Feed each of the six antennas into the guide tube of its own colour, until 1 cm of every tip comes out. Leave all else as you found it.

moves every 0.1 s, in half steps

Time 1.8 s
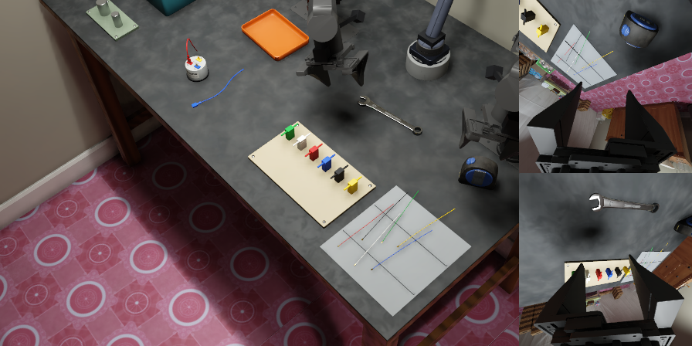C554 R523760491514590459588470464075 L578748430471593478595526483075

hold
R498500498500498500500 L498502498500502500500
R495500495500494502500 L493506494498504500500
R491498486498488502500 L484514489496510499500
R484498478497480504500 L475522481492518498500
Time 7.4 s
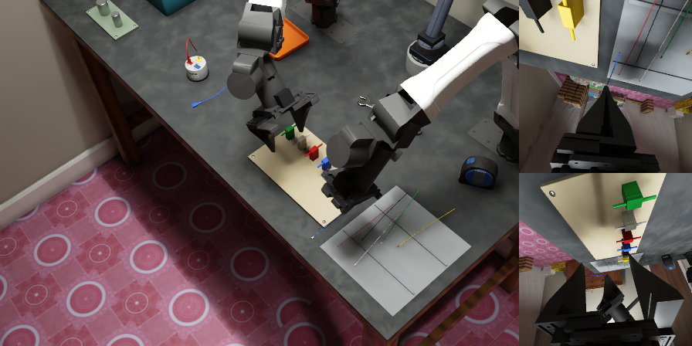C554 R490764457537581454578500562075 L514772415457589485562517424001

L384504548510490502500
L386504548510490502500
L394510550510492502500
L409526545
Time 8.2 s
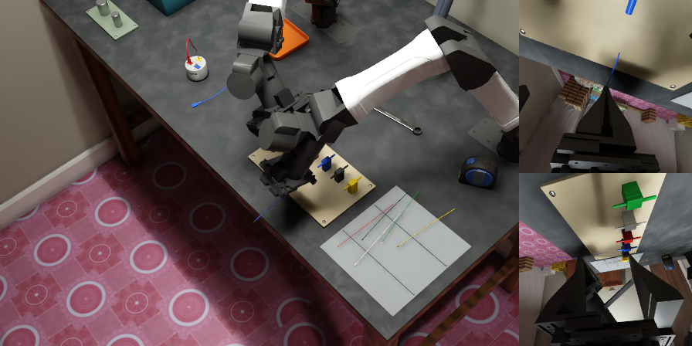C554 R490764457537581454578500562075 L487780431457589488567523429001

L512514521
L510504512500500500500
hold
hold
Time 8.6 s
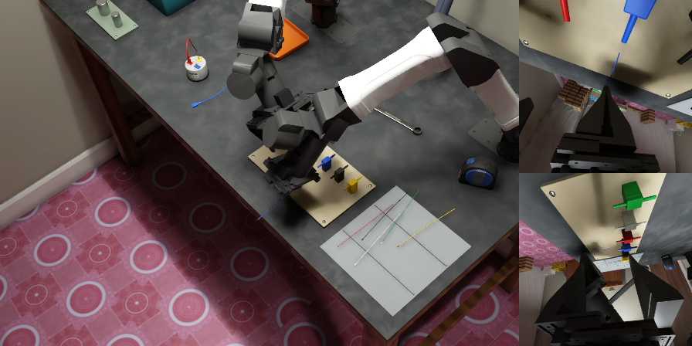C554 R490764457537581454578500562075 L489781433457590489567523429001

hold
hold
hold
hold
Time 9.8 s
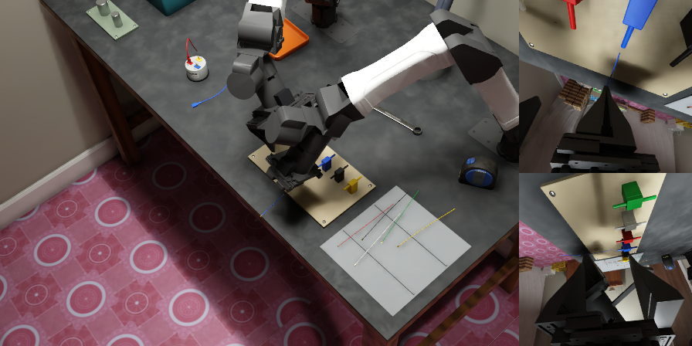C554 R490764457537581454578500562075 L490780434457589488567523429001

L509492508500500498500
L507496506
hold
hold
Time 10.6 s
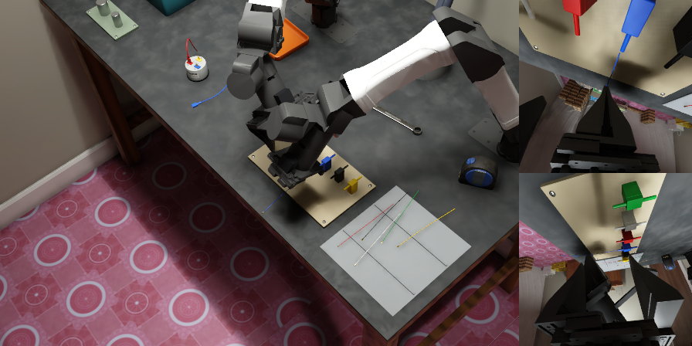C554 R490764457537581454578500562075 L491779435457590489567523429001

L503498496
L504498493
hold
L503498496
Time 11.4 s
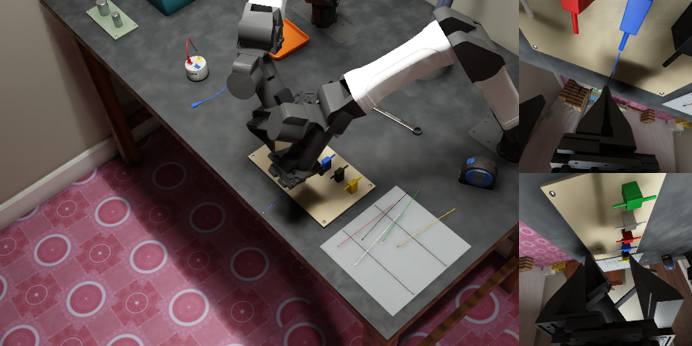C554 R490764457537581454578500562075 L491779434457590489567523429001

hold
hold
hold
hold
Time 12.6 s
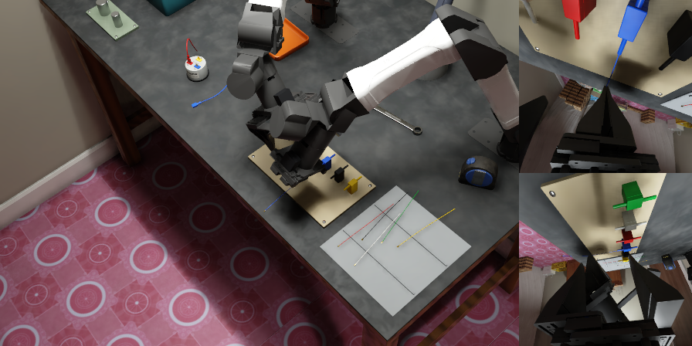C554 R490764457537581454578500562075 L492779436457589489566523429001

hold
L502498502
L505498505
L512500511
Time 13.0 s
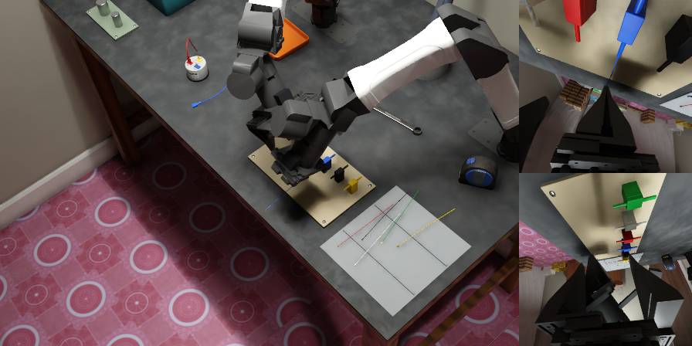C554 R490764457537581454578500562075 L493778436457589489566523429001

L518500514
L524500521
L529500526
L533500529
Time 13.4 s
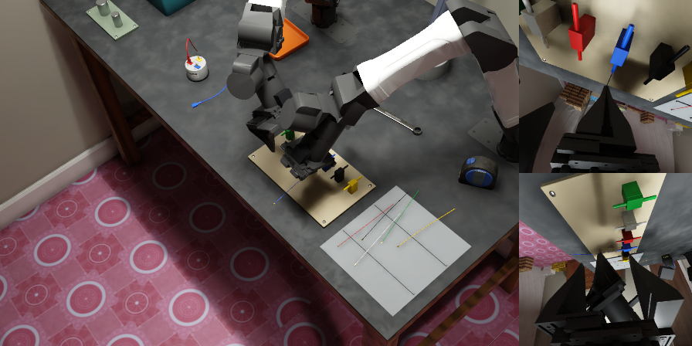C554 R490764457537581454578500562075 L498779440457589489566523429001

L531500527
L530500524
L525500519
L518498514
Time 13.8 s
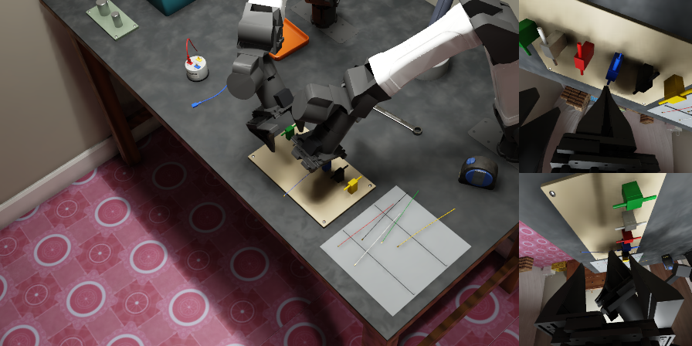C554 R490764457537581454578500562075 L503779445457589489566523429001

L511498508
hold
L502500502
hold
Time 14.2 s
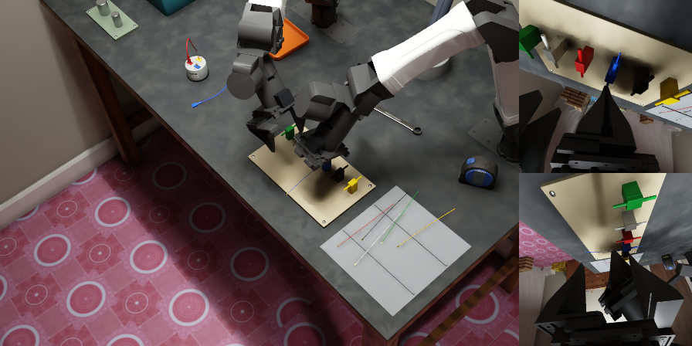C554 R490764457537581454578500562075 L504779446457589489566523429001

L500500500498500500500
hold
hold
L500498500500498500508
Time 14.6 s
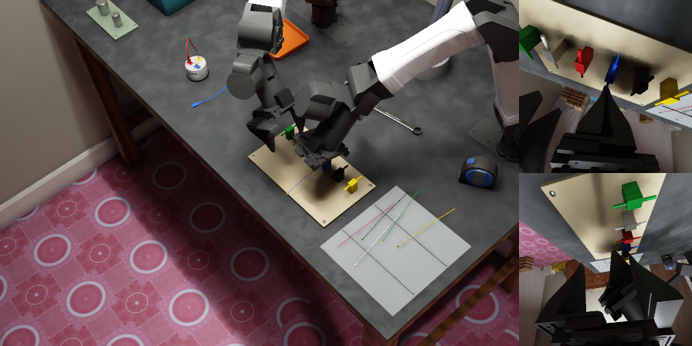C554 R490764457537581454578500562075 L504779445457589488567523429001

hold
L500500500500500500500
hold
L502494500
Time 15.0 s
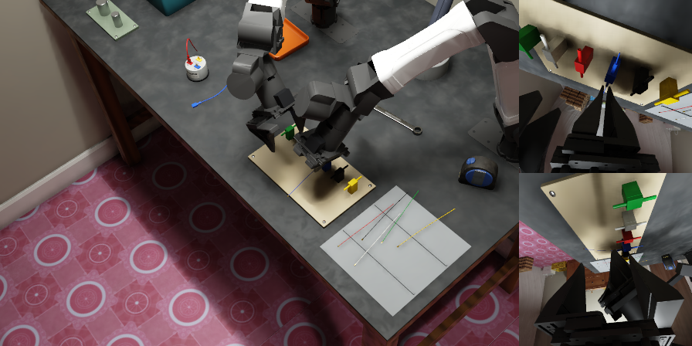C554 R490764457537581454578500562075 L504779445457589488567523429007

L506484501
L518474491498500500500
L532466474495502497500
L550470453491504496500
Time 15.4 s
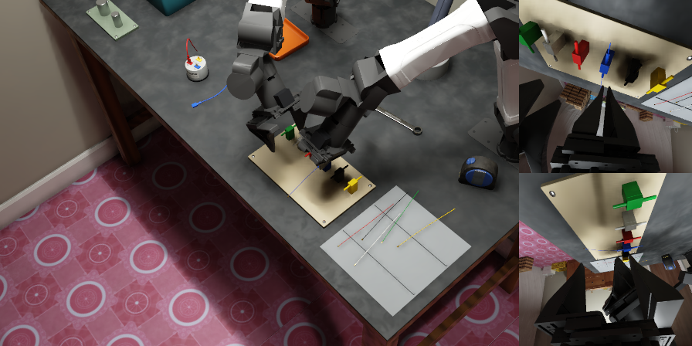C554 R490764457537581454578500562075 L508774442458589486566521428007

L569484433487504493500
L582502419485504493500
L583516413483506492500
L576528420485506493500
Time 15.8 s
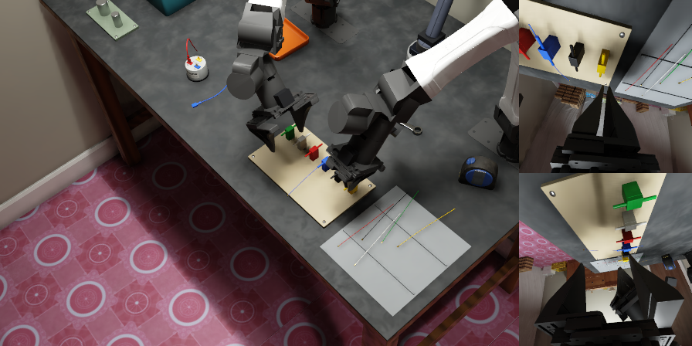C554 R490764457537581454578500562075 L522775427461589479565511425007

L562540429487504493500
L543544448491502496500
L528534465
L515522479
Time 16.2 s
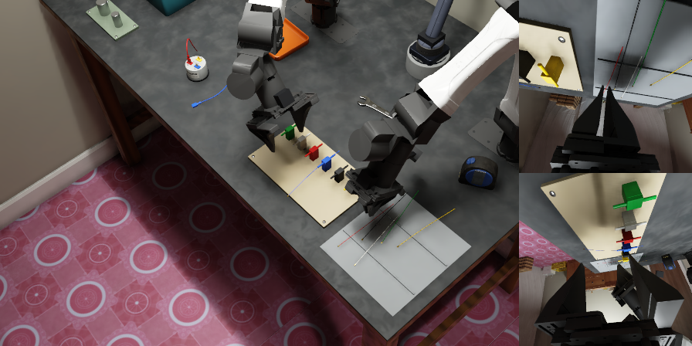C554 R490764457537581454578500562075 L530782418463589475564505424007

L506510489
hold
hold
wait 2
L500502500500500500493
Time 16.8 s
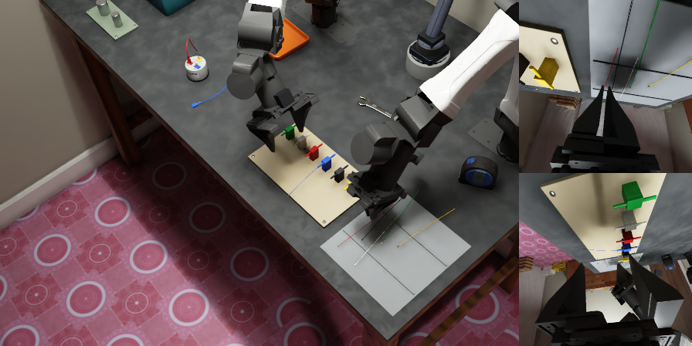C554 R490764457537581454578500562075 L530783417463589474564505424003

hold
hold
hold
L498500500500500500509
hold
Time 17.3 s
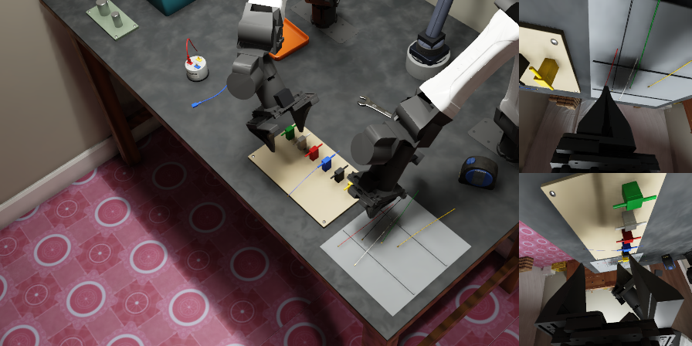C554 R490764457537581454578500562075 L530783417463589474564505424008

hold
L500500500
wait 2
L498504498
L497508495
L495514493502500500500
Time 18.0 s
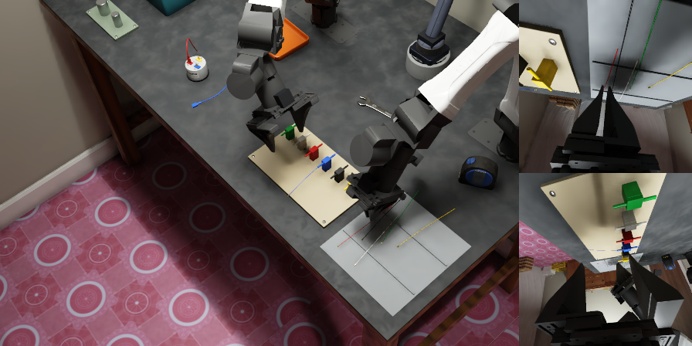C554 R490764457537581454578500562075 L530784417463589474564505424008

L493518493
L495518495
L496514497
L498508500
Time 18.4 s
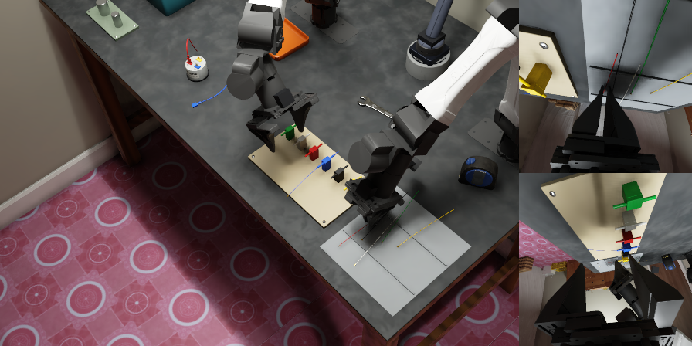C554 R490764457537581454578500562075 L529786416463589475564505424008

hold
hold
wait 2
L500502500500500500497
hold
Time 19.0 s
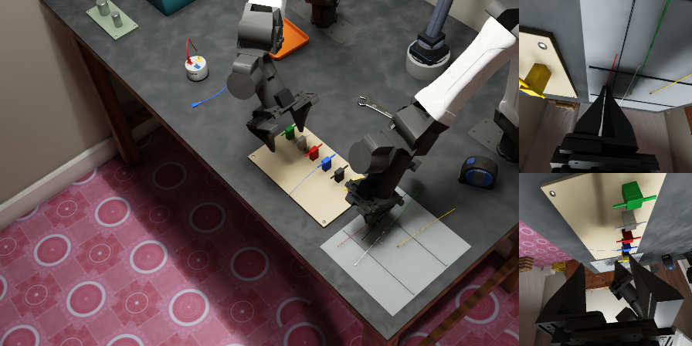C554 R490764457537581454578500562075 L529787416463589475565505424001

hold
hold
hold
hold
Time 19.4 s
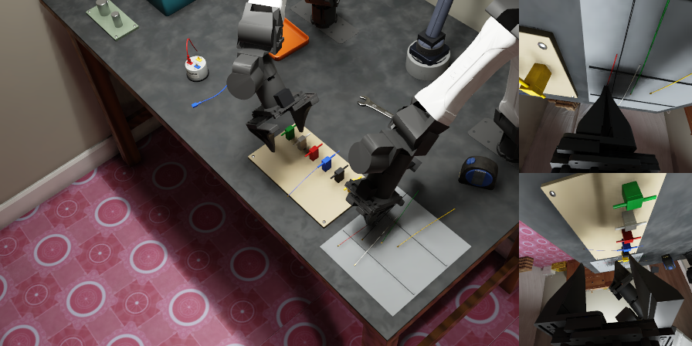C554 R490764457537581454578500562075 L529787416463589475565505424001

hold
R494500507 L498492502
R487500516 L496480501
R478498528 L489458504502500502500
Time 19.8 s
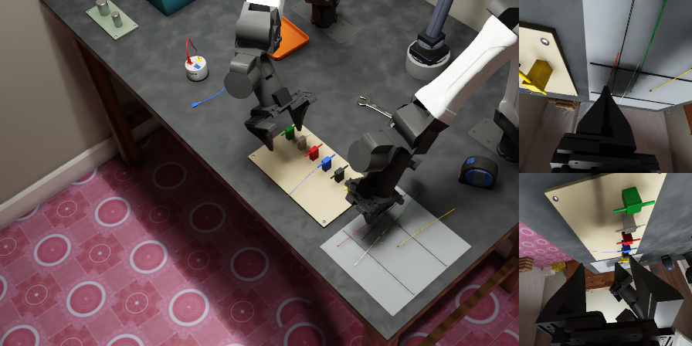C554 R489764459537581454578500562075 L529784416463589475564505424001

R472496535500502500500 L478440508504498503500
R473496533 L456428517507498504500
R480498527 L434430525509498504500
L413448535511498504500
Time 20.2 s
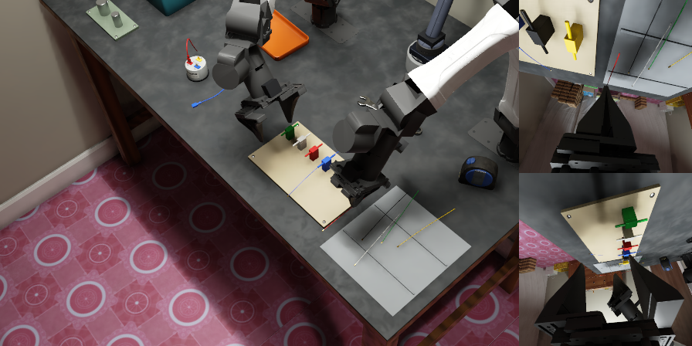C554 R484764464536581454579500561075 L519772419461589478565510425001

R496500507 L399472543511496504500
R500500502 L394490550511496504500
R502498500500498500500 L393500554511496504500
L391504553513498505500
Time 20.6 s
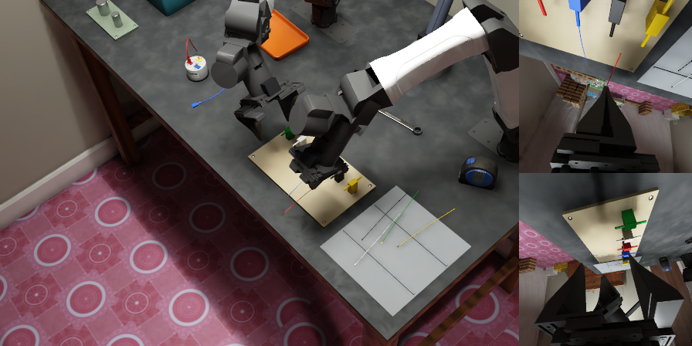C554 R484764465536581454579500562075 L500769428459590484566518427001

R500498500 L392510549511498504500
R500500500500500500500 L405528544510498502500
L424544540
L457546538
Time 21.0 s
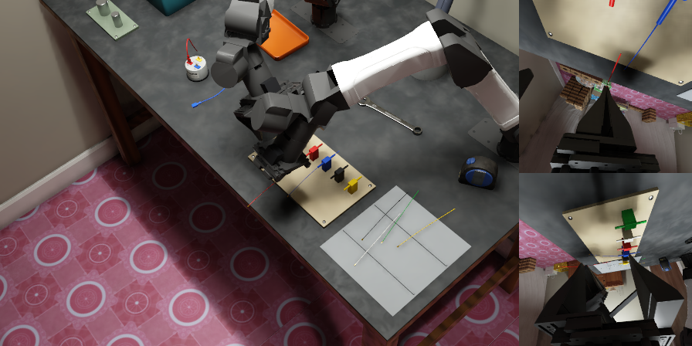C554 R484764465536581454579500562075 L483775436458590488567522429001

L483538535
L500522529500500502500
L508512522
L508504512
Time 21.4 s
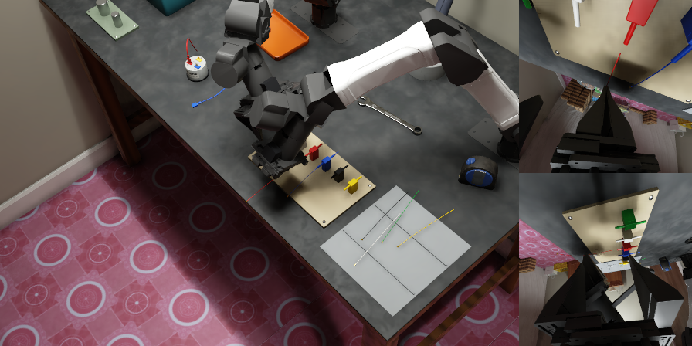C554 R484764465536581454579500562075 L483779442457590489567523429001

L503500505
hold
hold
hold
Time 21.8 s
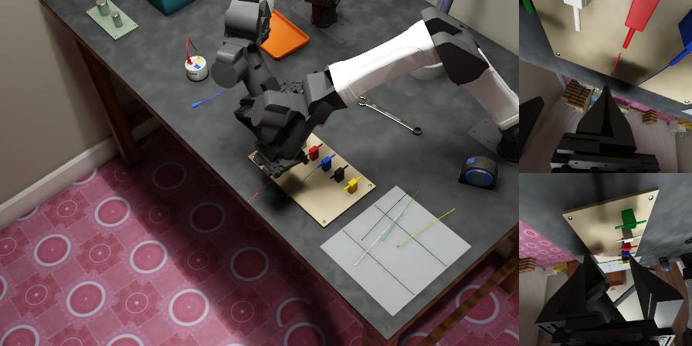C554 R484764465536581454579500562075 L484779442457590489567523429001

hold
hold
hold
hold
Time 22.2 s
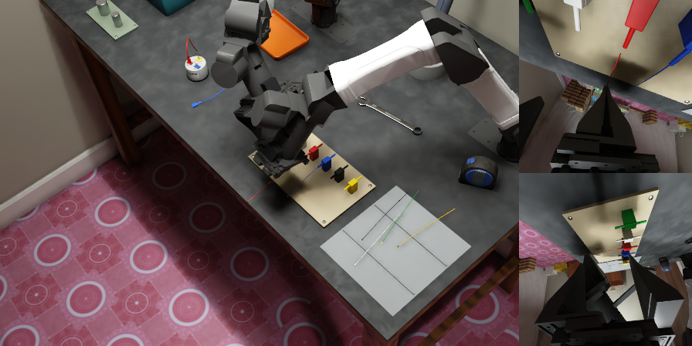C554 R484764465536581454579500562075 L484779442457590489567523429001

hold
hold
hold
hold
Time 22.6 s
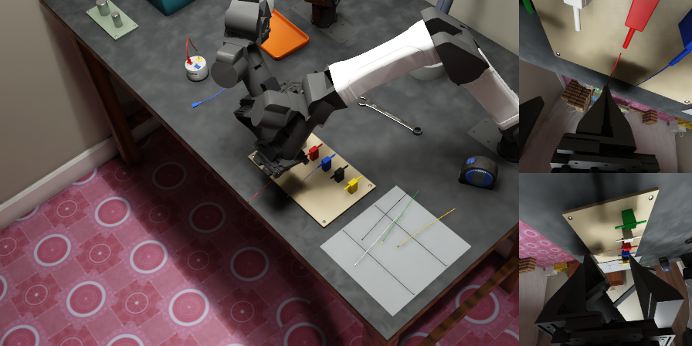C554 R484764465536581454579500562075 L484779442457590489567523429001

hold
hold
hold
hold
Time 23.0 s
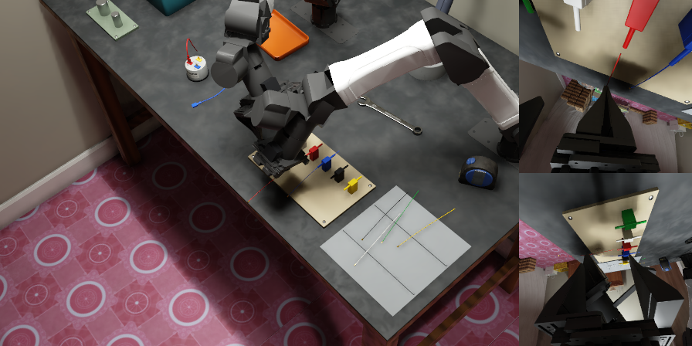C554 R484764465536581454579500562075 L484779442457590489567523429001

L502498500
L504496501
hold
L502496500
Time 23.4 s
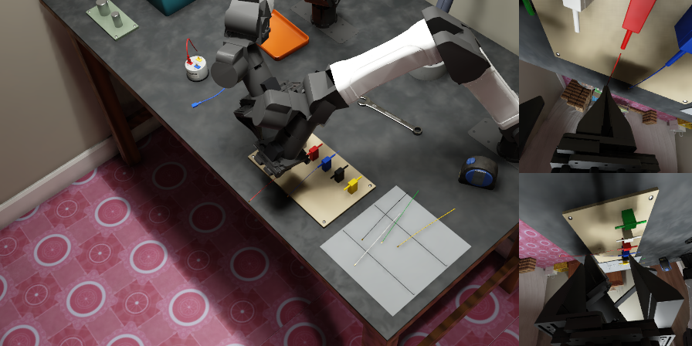C554 R484764465536581454579500562075 L484779442457590489567523429001

L502496500
hold
hold
hold
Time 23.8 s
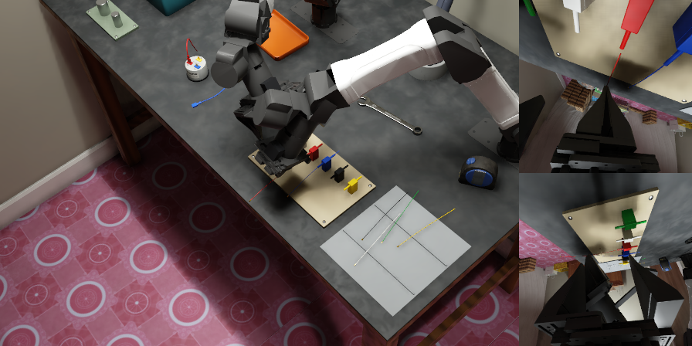C554 R484764465536581454579500562075 L485778442457590489567523429001

hold
L500498502
hold
hold
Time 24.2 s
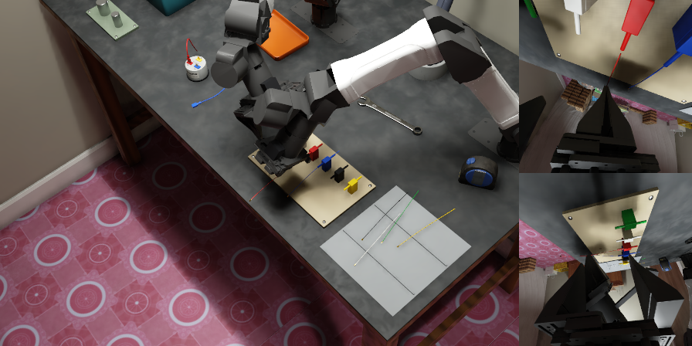C554 R484764465536581454579500562075 L485778442457590489567523429001

hold
hold
hold
hold
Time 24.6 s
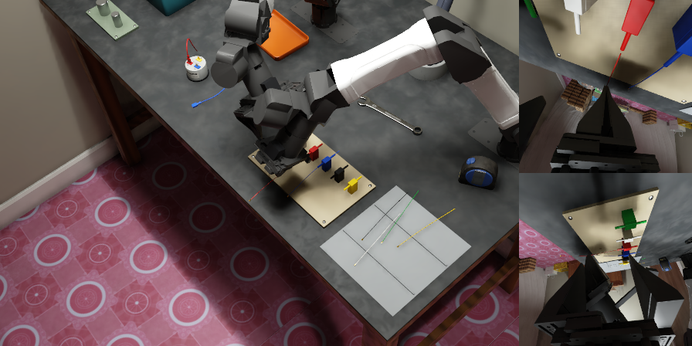C554 R484764465536581454579500562075 L485778442457590489567523429001

L502498502
L504498503
L504498503
L504500503
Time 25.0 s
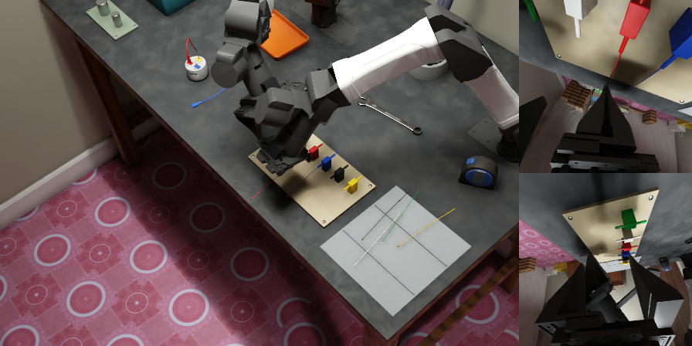C554 R484764465536581454579500562075 L485778443457590489567523429001

hold
hold
hold
hold
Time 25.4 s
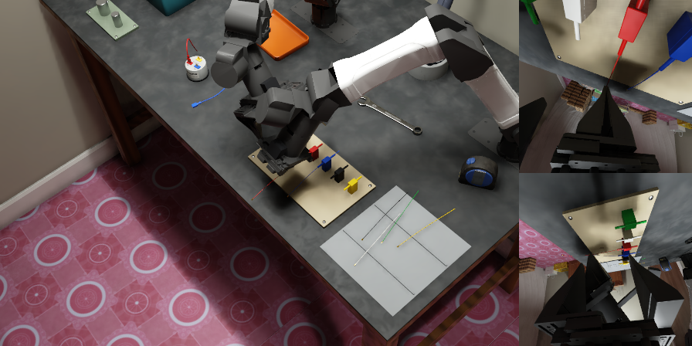C554 R484764465536581454579500562075 L486779443457590489567523429001

hold
L502498502
L505498505
L512498511
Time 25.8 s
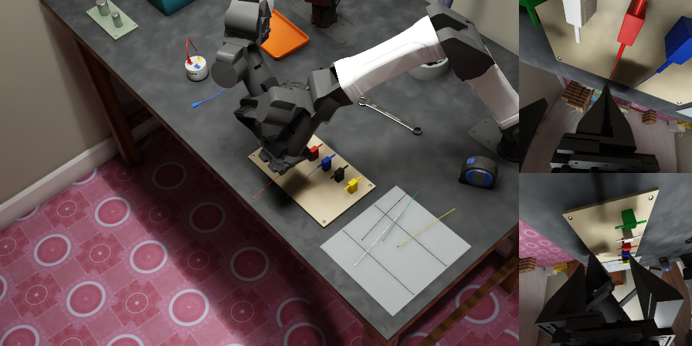C554 R484764465536581454579500562075 L487779444457590488567523429001

L518498514
L525498519
L530498523
L533498527
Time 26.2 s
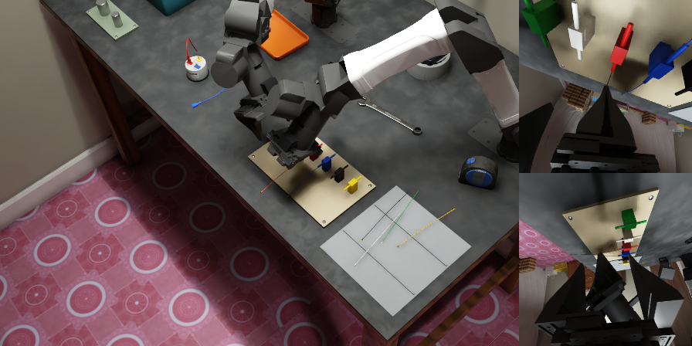C554 R484764465536581454579500562075 L492778448457590488567523429001

L533498529
L529498526498500500500
L525498519
L518500514
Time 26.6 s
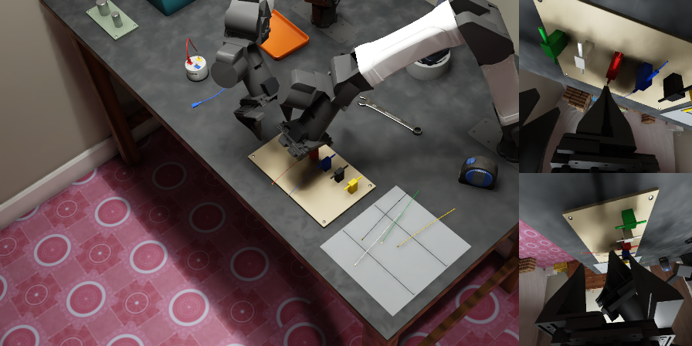C554 R484764465536581454579500562075 L497778452457590488567522429001

L512500511
hold
hold
L502498502
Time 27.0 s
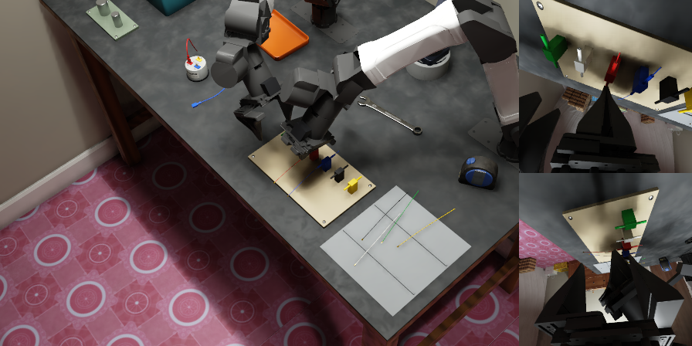C554 R484764465536581454579500562075 L498778453457590487567522429001

hold
L502498502
hold
hold
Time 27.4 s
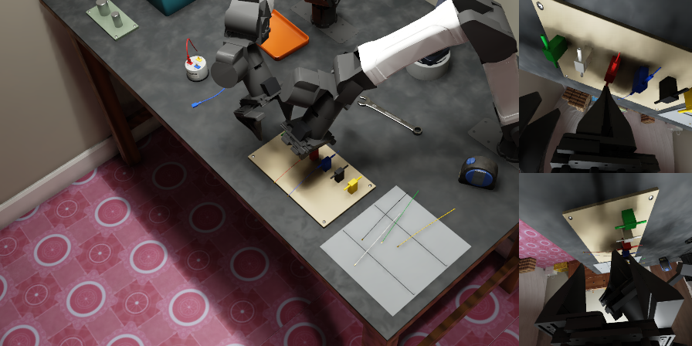C554 R484764465536581454579500562075 L498778453457590487567522429001

hold
L502498502500498500508
hold
hold
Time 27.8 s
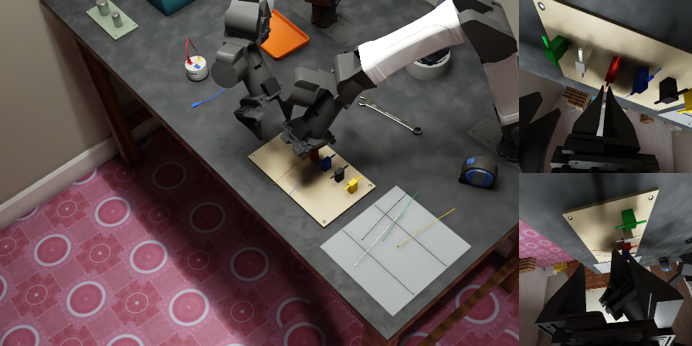C554 R484764465536581454579500562075 L498778453457589487567522429007

hold
L502496500
L506488501
L513480495
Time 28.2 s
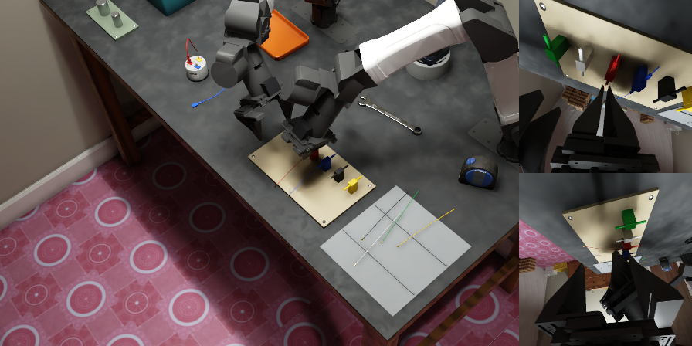C554 R484764465536581454579500562075 L499777453457590487567522429007

L526472481500500498500
L542470464498498498500
L562476439493496494500
L573488421491494494500
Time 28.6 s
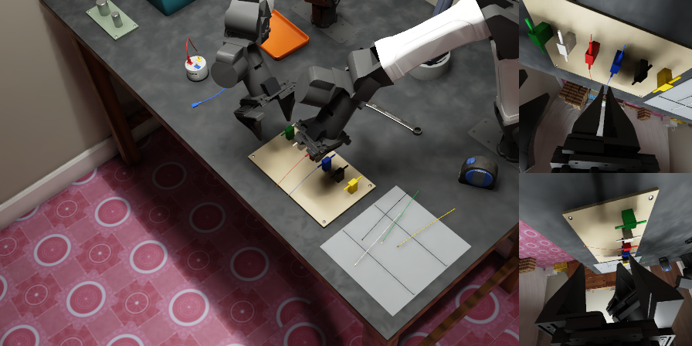C554 R484764465536581454579500562075 L507772444459590484569519430007

L581500413489492494500
L584506409489492494493
L584510409489492494500
L582514411489492494500
